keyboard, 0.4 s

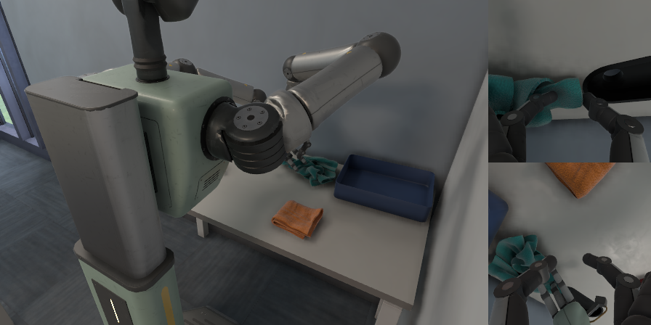R 162 570 979, 0 100 0, -97 0 -24, 33, tips 0 -26 145, 23 102 129, 0 25 146, -23 102 130. L 168 700 1180, 41 90 15, -51 9 86, 30, tips 0 24 145, 23 -102 129, 0 -23 147, -23 -102 129. Base. Camera 726, -1 52 85, 100 1 0

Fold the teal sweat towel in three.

L> d2 f1 s4 k1 e1 x14 thumb 0 -5 0 middle 0 5 0
